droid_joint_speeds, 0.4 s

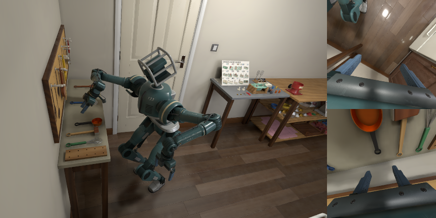R joints 100 43 -82 114 69 -101 87, 500 -196 143, 51 -20 -84, 37 93 0, 60. L joints 19 114 -27 114 109 -76 12, 317 471 57, 0 0 -100, 0 100 0, 110. Torso joints 240. Base. Camera 908 945 961, -61 -58 -54, -75 64 15

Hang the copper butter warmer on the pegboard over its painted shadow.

[-0.29, 0.04, 0.02, -0.27, 0.45, 0.08, -0.12, 0.46, 0.00, 0.00, 0.00, 0.00, 0.01, -0.01, 0.00, 0.00, -0.003, 0.000, 0.000, 0.000]
